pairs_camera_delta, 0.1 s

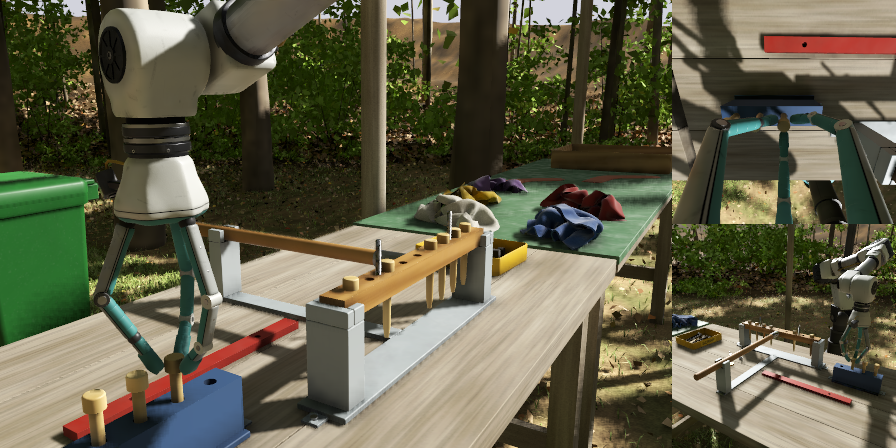R -161 134 591, 1 98 22, 90 -11 42, 21, tips 0 -17 199, 15 9 199, -14 8 199. Base. Camera 369, -1 -98 -21

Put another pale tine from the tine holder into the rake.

position x=+0 y=-1 z=+0 grip=-18 thumb thumb_x=+0 thumb_y=+3 thumb_z=+0 index index_x=-2 index_y=-2 index_z=+0 middle middle_x=+3 middle_y=-2 middle_z=+0 | base forward=+0 left=+0 turn_left=+0.0
